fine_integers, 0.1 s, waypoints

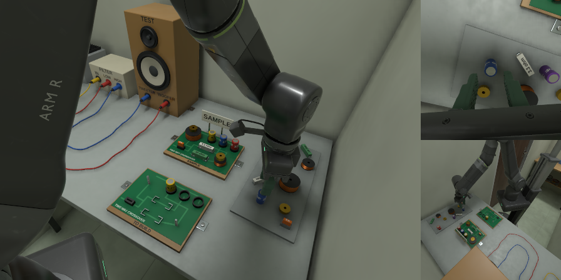R 544 47 882, 0 0 -100, 60 80 0, 36. Base. Camera 243 -175 1310, 40 64 -66, 87 -50 5
54367,4725,88219,-9843,-29795,0,3636,0,0,0

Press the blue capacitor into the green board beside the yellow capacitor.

54398,4607,87960,-9885,-29799,-8,3636,-8,21,0
